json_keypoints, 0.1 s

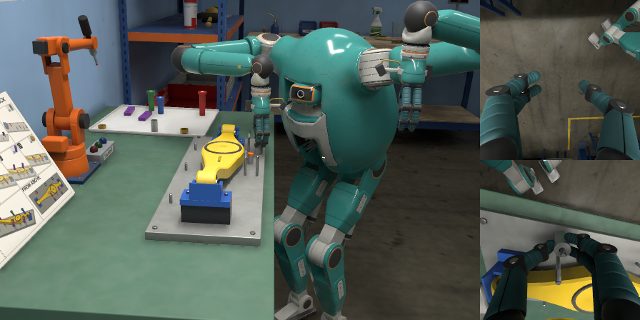R 320 -11 859, 1 2 -100, 49 87 3, 12, tips 0 -14 144, 12 15 145, -12 15 146. L 296 464 1034, 0 -1 -100, -76 -65 1, 59, tips 0 39 145, 12 -38 147, -12 -38 147. Base. Camera 1323 1058 1330, -62 -71 -34, -76 65 3
{"right": {"points": [318.0, -14.0, 978.9, 311.9, -25.1, 858.5, 327.4, 2.8, 859.4], "thumb": [0.0, -14.3, 144.3], "index": [11.5, 14.6, 145.4], "middle": [-11.5, 14.8, 145.5]}, "left": {"points": [296.7, 465.2, 1153.5, 266.4, 437.7, 1033.9, 326.4, 489.6, 1033.1], "thumb": [0.0, 38.8, 145.5], "index": [11.5, -37.9, 146.9], "middle": [-11.5, -37.6, 146.6]}, "base": [0.0, 0.0, 0.000]}

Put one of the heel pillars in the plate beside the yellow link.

{"right": {"points": [318.2, -14.8, 980.5, 311.2, -27.5, 860.0, 328.2, 3.2, 861.0], "thumb": [0.0, -16.7, 144.3], "index": [11.5, 17.3, 145.5], "middle": [-11.5, 17.2, 145.6]}, "left": {"points": [296.6, 465.4, 1153.7, 265.9, 437.5, 1034.2, 326.8, 490.2, 1033.4], "thumb": [0.0, 39.7, 145.4], "index": [11.5, -38.6, 146.9]}}
